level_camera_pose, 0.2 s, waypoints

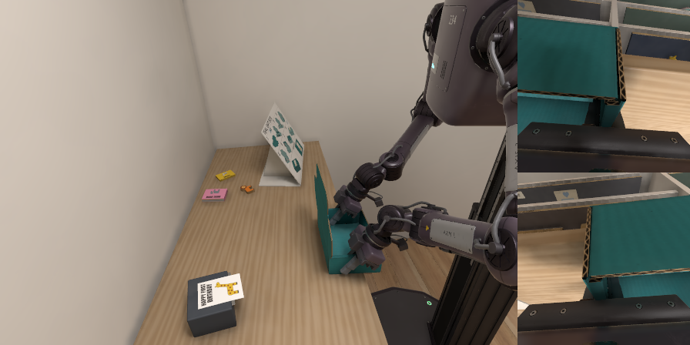R 188 653 744, -54 84 3, -5 0 -100, 10. L 175 650 535, -56 83 2, -3 0 -100, 10. Base. Camera 1494, -6 50 86, 99 11 0
R547663436446584503495500400010 L544662384444583502497500400010 B500500500

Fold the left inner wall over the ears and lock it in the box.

R547666436444583503495500400009 L544666384444583502497500400007
